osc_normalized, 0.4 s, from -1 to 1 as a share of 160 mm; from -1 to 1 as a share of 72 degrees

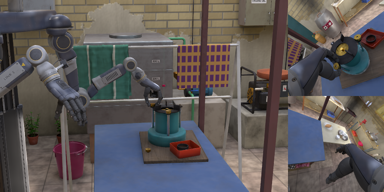R 463 -204 331, 0 0 -100, 100 0 0, 96, tips 15 -12 123, 21 106 124, 4 106 125, -13 107 122, -28 104 102. L 423 493 200, 0 0 -100, -80 -60 0, 23, tips 15 -27 124, 23 -65 125, 6 -64 126, -10 -40 66, -22 -39 59. Base. Camera 1268 -1162 735, -46 85 -26, 88 48 -1

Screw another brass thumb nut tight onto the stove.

[0.000, 0.000, 0.000, 0.000, 0.000, 0.000, -1.00, 0.000, 0.000, 0.000, 0.000, 0.000, 0.000, 0.000, 0.000, 0.000, 0.000, 0.000, 0.000, 0.000, 0.000, 0.000, 0.000, 0.000, 0.000, 0.000, 0.000, 0.000, 0.54, 0.000, 0.015, 0.001, 0.007, 0.006, 0.001, 0.003, -0.017, 0.002, 0.000, 0.000, 0.000, 0.000, 0.000, 0.000, 0.000, 0.000, 0.000]
